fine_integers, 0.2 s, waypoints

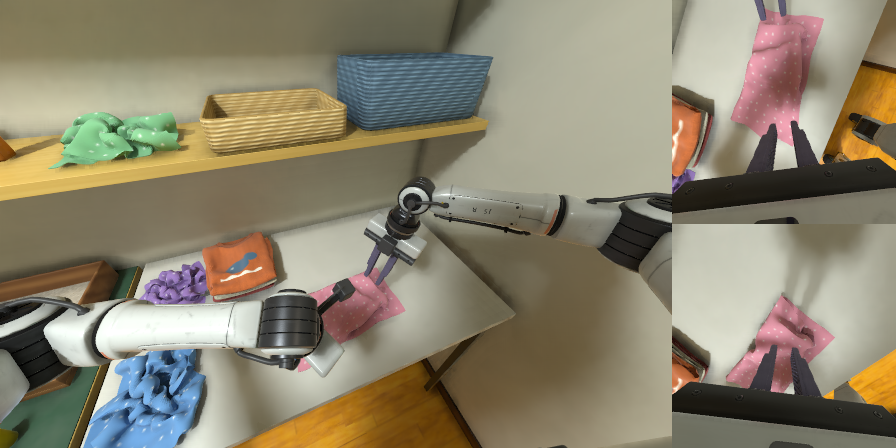R 494 -194 885, 4 21 -98, -77 -62 -17, 26. L 367 -16 880, 32 -9 -94, -77 -61 -20, 26. Base. Head -12 40. Camera 153 -17 1376, 75 -16 -64, -21 -98 0
49397,-19420,88501,-26516,12458,790,2560,36685,-1563,88049,-27150,13664,-5116,2602,0,0,0,-2082,6995

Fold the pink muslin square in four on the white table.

48192,-20825,87574,-25886,14020,1146,2560,37291,-96,87047,-26518,15225,-3694,2603,7,0,0,-2080,6993
